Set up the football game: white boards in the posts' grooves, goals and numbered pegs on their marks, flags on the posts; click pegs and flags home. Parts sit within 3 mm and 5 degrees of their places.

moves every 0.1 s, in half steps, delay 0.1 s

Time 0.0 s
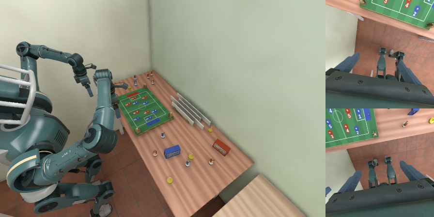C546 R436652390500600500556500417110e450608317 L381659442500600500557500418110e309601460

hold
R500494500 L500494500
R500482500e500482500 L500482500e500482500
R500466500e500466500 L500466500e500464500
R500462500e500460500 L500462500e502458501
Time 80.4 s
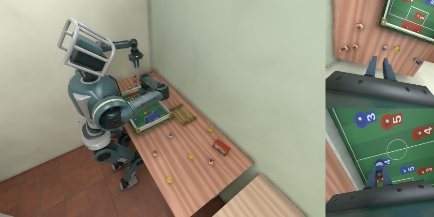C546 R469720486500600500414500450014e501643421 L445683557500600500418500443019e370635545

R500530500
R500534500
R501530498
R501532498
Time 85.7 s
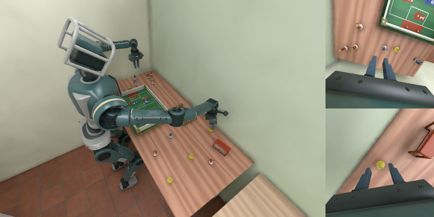C546 R592718414524597497490499401050e519647375 L445683557500600500418500443019e370635545

hold
hold
R500510500
R500520500499500502500
R500534500
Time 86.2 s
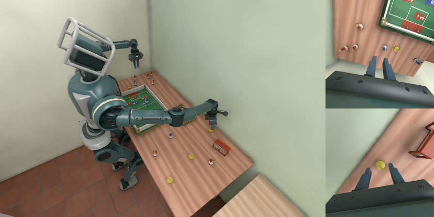C546 R592719414524597497490499401050e519647375 L445683557500600500418500443019e370635545

R500542500
R500546500
R500544500
R500536500
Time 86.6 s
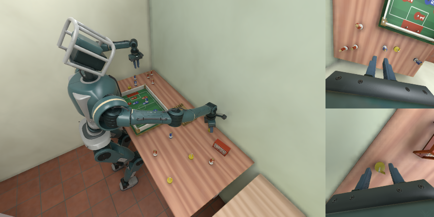C546 R592727414523597496490499401050e518652379 L445683557500600500418500443019e370635545

R500526500
R499514502
R500506500
hold
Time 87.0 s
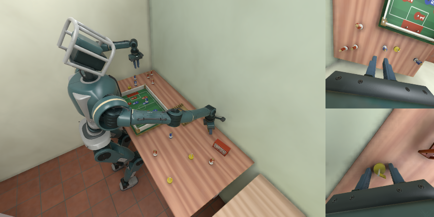C546 R592732414523597496490499401050e517656382 L445683557500600500418500443019e370635545

R502500501500500500460
R502500501500500500460
R500500500500500500460
R500500500500500500460
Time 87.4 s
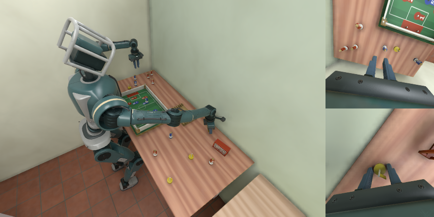C546 R593732414523597496490499401035e517656383 L445683557500600500418500443019e370635545

hold
hold
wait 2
R499484502
R496466502
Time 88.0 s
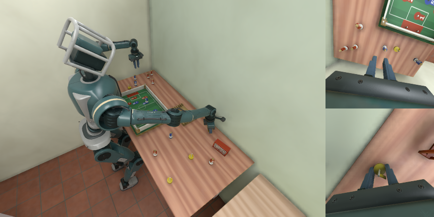C546 R593732414523597496489499401031e517656382 L445683557500600500418500443019e370635545

R490438502500504500500
R476420506500508500500
R456414515500516500500
R435424524500524500500e503436459 Le500502500
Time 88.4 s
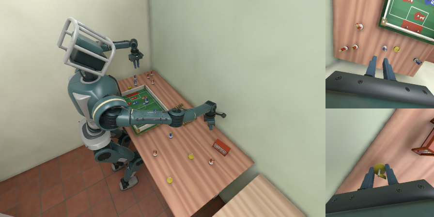C546 R590721415524597496487499401031e519648375 L445683557500600500418500443019e370635545

R418442533500532500500
R407462537500534503500
R399480541500536503500
R399492541500538500500
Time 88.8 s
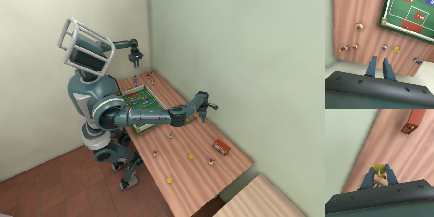C546 R574708422523597491467499406031e519637368 L445683557500600500418500443019e370635545

R396500544500540500500
R398500545502538501500
R396502544502538501500
R397502542500538500500e498486537
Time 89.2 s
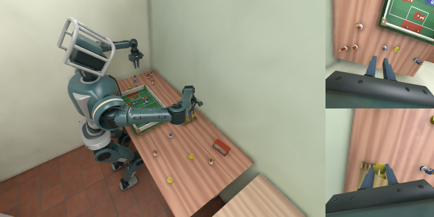C546 R551707432519597485440500420031e519634371 L445683557500600500418500443019e370635545

R399502541499538502500e497490544
R401502540499538502500
R404508540500536500500
R417514535500532500500
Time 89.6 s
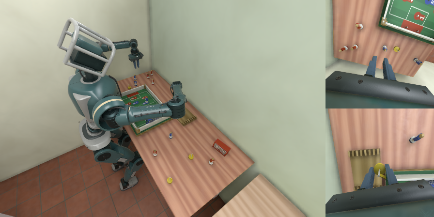C546 R532707439515597481423499436031e518632378 L445684557500600500418500443019e370636545

R445520522502520501500
R475524511502510501500
R493520502
hold
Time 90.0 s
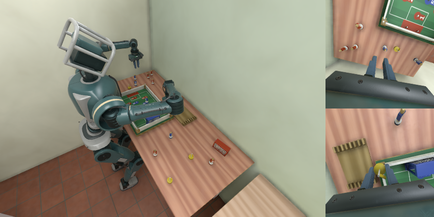C546 R520711444512597479414500449031e518635385 L445683557500600500418500443019e370636545

hold
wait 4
R502504501
R502508501
R502512501
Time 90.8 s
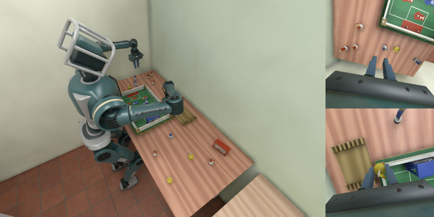C546 R520712444512597479414500450031e518635385 L445683557500600500418500443019e370636545

R500512500
R500512500
R500512500
hold
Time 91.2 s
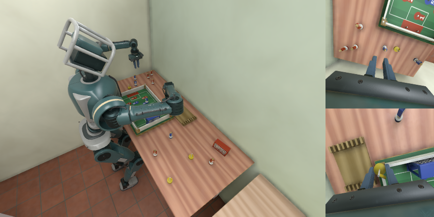C546 R520715445512597479414500450031e518637385 L445683557500600500418500443019e370636545

hold
hold
R500500500500500500510
R500500500500500500509
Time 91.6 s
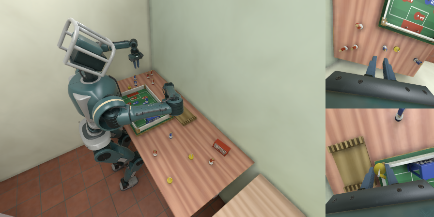C546 R520716445512597479414500450033e518637385 L445683557500600500418500443019e370636545

hold
hold
R500496500500498500500
R500490500500494500500
R500488500500484500500
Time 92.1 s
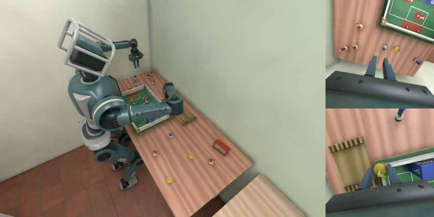C546 R520715444512597479414500449040e518637385 L445683557500600500418500443019e370636545

R501492498500472500500
R503494500500466500500
R504496498500462500500
R503494500500460500500
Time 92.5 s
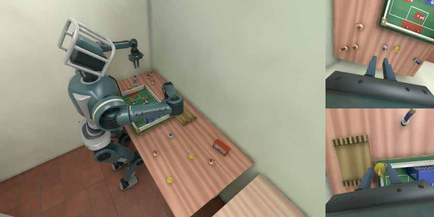C546 R520713445516597482426500433040e518635383 L445683557500600500418500443019e370636545

R501494498498462499500
R501496498498466499500
R501498498500476500500
R503498500500488500500
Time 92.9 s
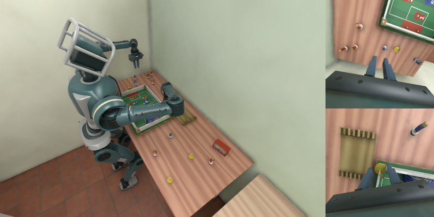C546 R520712444520597486444499417040e518634382 L445683557500600500418500443019e370636545

R500500500500496500500
hold
R498500499500500500460
R500500500
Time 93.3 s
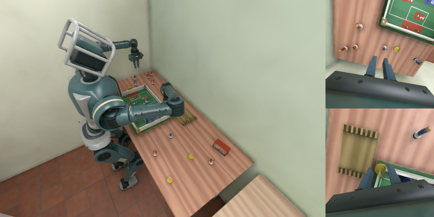C546 R521712444521597487449500414040e518634381 L445683557500600500418500443019e370636545

hold
hold
hold
hold
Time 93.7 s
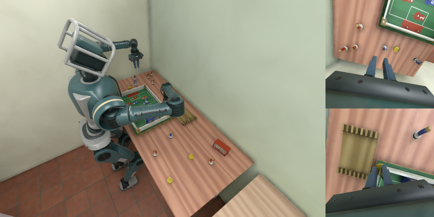C546 R521712444521597487449500414011e518634381 L445683557500600500418500443019e370636545

hold
hold
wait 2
R500510500
R500520500
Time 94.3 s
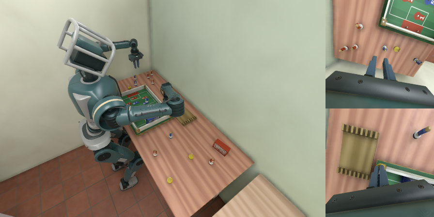C546 R521712444521597487449500414003e518634381 L445683557500600500418500443019e370636545

R500530500e500508503
R500538500e501514506
R500538500e501514506
hold
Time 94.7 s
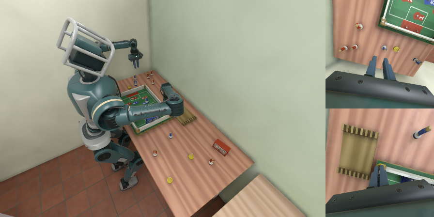C546 R521712444522597487449500414003e518634381 L445683556501600500418501443019e370636545

hold
hold
R500528500
R500518500
R500508500
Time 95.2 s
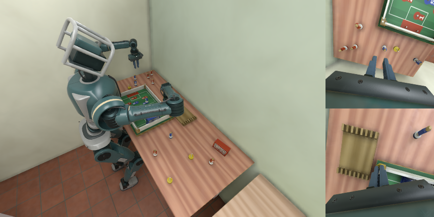C546 R521712444522597487449500414003e518634381 L445683557501600500418501443019e370635545

R500498500
hold
hold
hold
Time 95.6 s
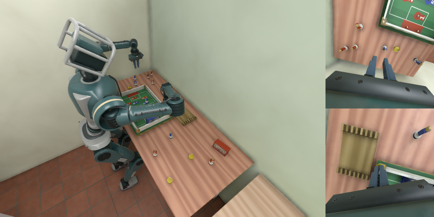C546 R521712444521597487449500414003e518634381 L445684557500600500418500443019e370636545

R500496500
hold
hold
R500494500
hold
R500492500
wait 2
R500492500500500500522
hold
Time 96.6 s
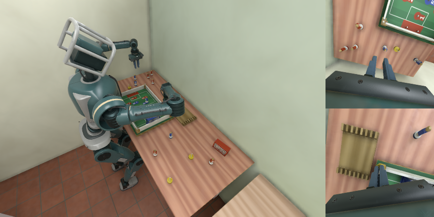C546 R521712444521597487449499414003e518634381 L445683557500600500418500443019e370635545

hold
hold
hold
hold
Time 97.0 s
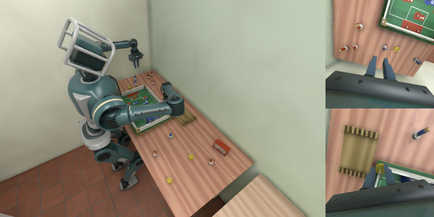C546 R521711444521597487449500414025e518633381 L445683557500600500418500443019e370635545

hold
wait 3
R500504500
R500506500
hold
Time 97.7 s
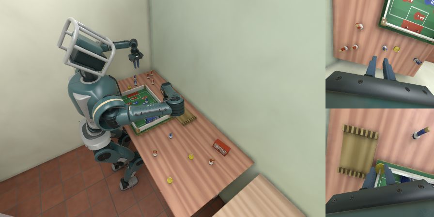C546 R521712444521597487449499414025e518633381 L445683557500600500418500443019e370635545

hold
hold
R500484500
R503466497
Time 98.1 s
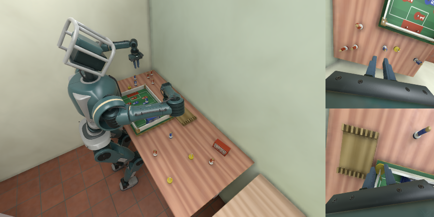C546 R521712444521597487449499414025e518634381 L445683557500600500418500443019e370635545

R510442485500506500500
R517426470502510501514
R533438444502520504500
R545462421503526505500
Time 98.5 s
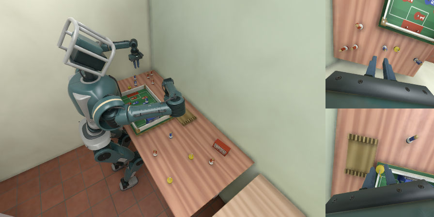C546 R523699440520597487445500417030e518628376 L445683557500600500418500443019e370635545

R554484410503532505500
R557494407503532505500e489500413
R557500407503534505500
R557502407506534505500
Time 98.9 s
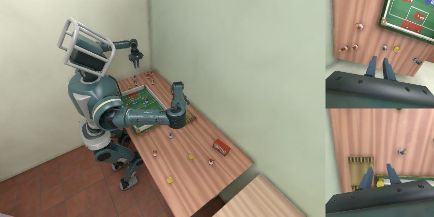C546 R534696421513598486428499431039e517627358 L445684557500600500418500443019e370636545

R557500407506532502500
R557500407505532504500
R558500408505532504500
R558502408506532502500
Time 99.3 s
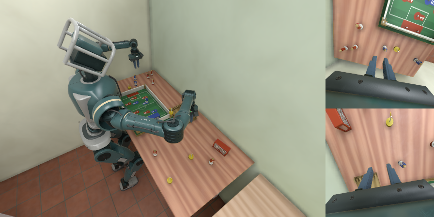C546 R546696402506599488413499450039e512630342 L445683557500600500418500443019e370636545

R558500408506532502500e476504451
R557500410506532502500
R557500410506534502500
R558502408507534501500
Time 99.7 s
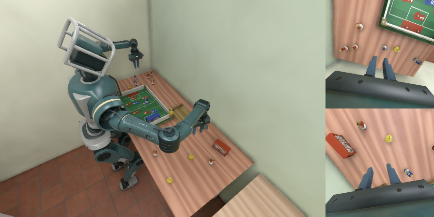C546 R558696382502600491404499472039e508632332 L445683557500600500418500443019e370635545

R558506408507532501500
R557512410507532501500
R555524415506530499500
R552538421506528499500
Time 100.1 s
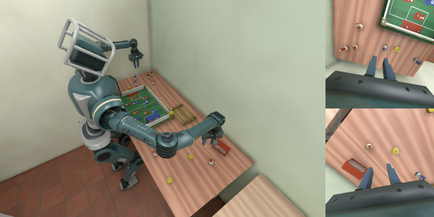C546 R570698363499600497400499495039e505635328 L445683557500600500418500443019e370636545

R541558438503522500500
R530570457503516500500
R516562477501508498500
R506544492
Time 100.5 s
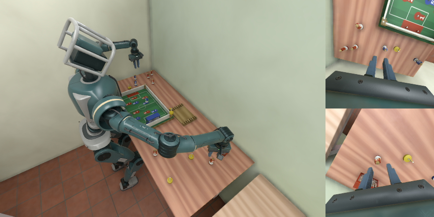C546 R578710351499600500401499510039e507639330 L445683557500600500418500443019e370636545

R500522500
hold
hold
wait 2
R505514504
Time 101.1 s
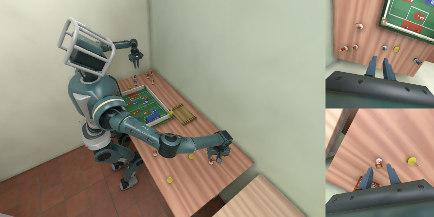C546 R578714351500600500401500510039e508641331 L445683557500600500418500443019e370636545

R506528505
R506542505
R504548501e509512518
R502546501
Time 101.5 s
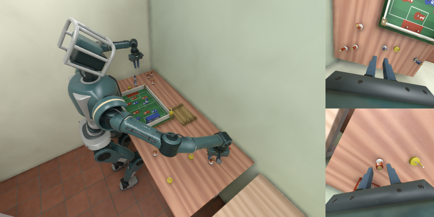C546 R579719351499600499401500510039e509643334 L445683557500600500418500443019e370635545

R500536500
R500520500
R500506500
hold
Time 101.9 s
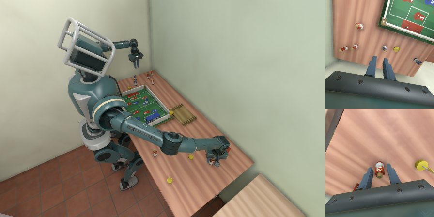C546 R579727351499600499401499510039e511646336 L445683557500600500418500443019e370636545

R500500500500500500461
hold
R500500500
hold
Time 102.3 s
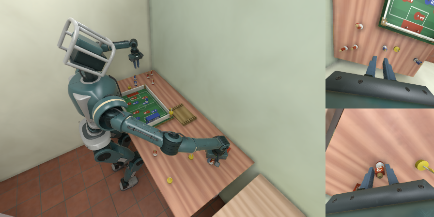C546 R579727352499600500401500510028e511646336 L445683557500600500418500443019e370636545

hold
hold
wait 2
R500484500
R499464502
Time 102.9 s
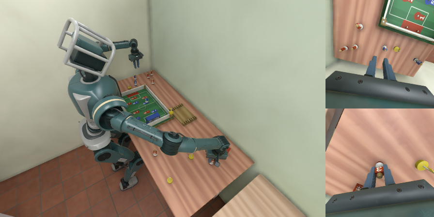C546 R579727352499600500401499510021e511646336 L445683557500600500418500443019e370636545

R491434508500502500500
R480412517
R464406530500506500500
R447416545500510500500
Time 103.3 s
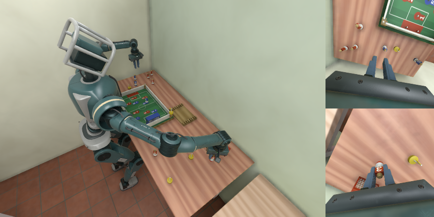C546 R577715353500600499401500511021e508640331 L445683557500600500418500443019e370636545

R430436559499512502500
R421458567500514503500
R416480573500516503500
R413492576502516501500
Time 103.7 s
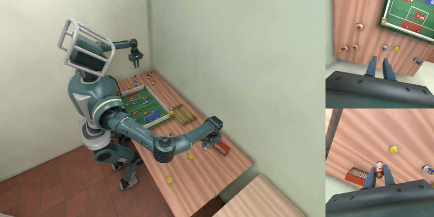C546 R564701365500600499402500519021e502637323 L445683557500600500418500443019e370636545

R412498578500516500500e495490496
R413500576502516501500e503490505
R411500579500516503500
R412502578500516503500
